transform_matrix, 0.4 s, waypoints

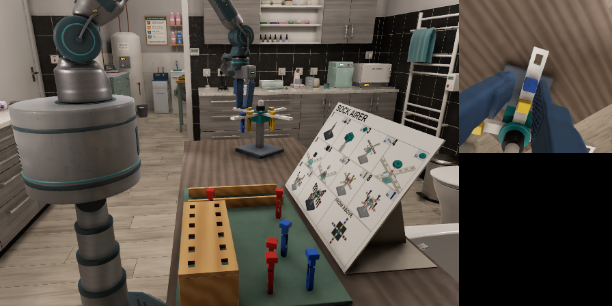R 572 -1 213, 1 1 -100, -26 97 1, 26. Base. Camera -20 -1060 413, 43 85 -31, 89 -46 -1
matrix: -0.966 -0.259 0.009 0.572 -0.259 0.966 0.014 -0.001 -0.012 0.011 -1.000 0.213; gripper: 0.026
base: 0.000 0.000 0.000

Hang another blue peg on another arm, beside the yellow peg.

matrix: -0.959 -0.282 0.009 0.537 -0.282 0.959 0.015 -0.088 -0.012 0.012 -1.000 0.212
